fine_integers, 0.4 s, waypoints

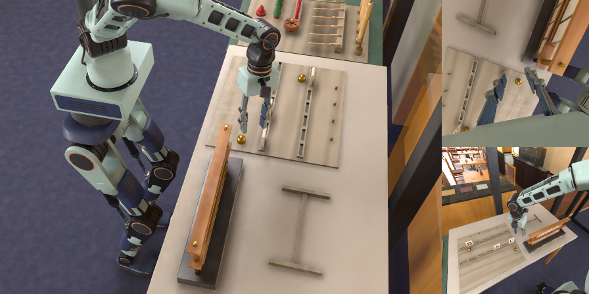R 463 -41 158, 0 -15 -99, -81 -58 9, 50. Base. Camera 565 -934 1145, -14 62 -77, 98 22 0
46322,-4120,15800,26782,-13643,1016,5027,0,0,0

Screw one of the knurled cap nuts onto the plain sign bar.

42143,897,6324,29318,-11238,-46,5027,-2,-4,-1
